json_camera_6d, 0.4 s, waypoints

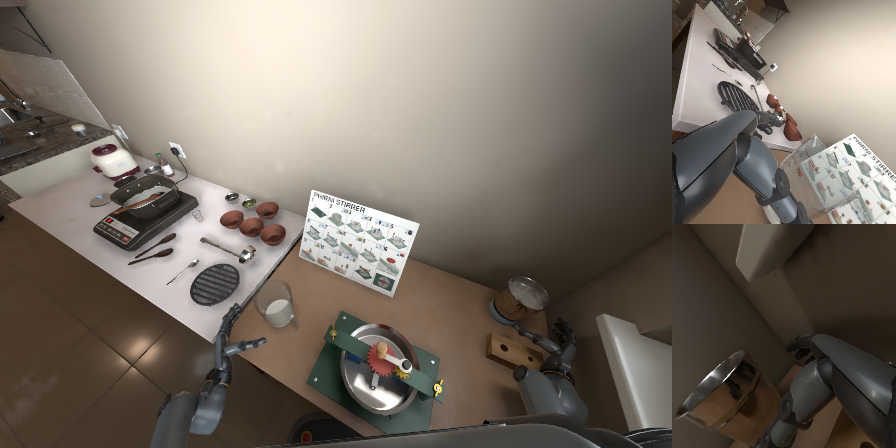R 624 311 694, -6 -49 87, 100 -4 4, 96, tips 17 -23 117, 30 116 117, 6 118 118, -19 117 115. L -265 304 691, 68 -50 54, 73 48 -49, 96, tips 17 26 116, 30 -119 116, 6 -120 117, -19 -119 114. Base. Head -4 46. Camera 804, 0 -70 -72
{"right": {"position": [0.624, 0.311, 0.694], "rotation": [-0.017, -0.871, -0.491, 0.998, -0.041, 0.040], "gripper": 0.096, "thumb": [0.017, -0.023, 0.117], "index": [0.030, 0.116, 0.117], "middle": [0.006, 0.118, 0.118], "ring": [-0.019, 0.117, 0.115]}, "left": {"position": [-0.265, 0.304, 0.691], "rotation": [0.013, -0.723, -0.690, 0.733, 0.476, -0.485], "gripper": 0.096, "thumb": [0.017, 0.026, 0.116], "index": [0.030, -0.119, 0.116], "middle": [0.006, -0.120, 0.117], "ring": [-0.019, -0.119, 0.114]}, "base": [0.000, 0.000, 0.000], "head": [-0.072, 0.802]}

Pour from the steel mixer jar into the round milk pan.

{"right": {"position": [0.612, 0.302, 0.709], "rotation": [-0.017, -0.871, -0.490, 0.998, -0.042, 0.040], "gripper": 0.096, "thumb": [0.017, -0.023, 0.116], "index": [0.030, 0.116, 0.117], "middle": [0.006, 0.117, 0.118], "ring": [-0.019, 0.118, 0.115]}, "left": {"position": [-0.265, 0.304, 0.691], "rotation": [0.017, -0.726, -0.688, 0.729, 0.480, -0.489], "gripper": 0.096, "thumb": [0.017, 0.026, 0.116], "index": [0.031, -0.118, 0.117], "middle": [0.006, -0.120, 0.117], "ring": [-0.020, -0.119, 0.114]}, "base": [-0.001, 0.000, 0.000], "head": [-0.087, 0.792]}
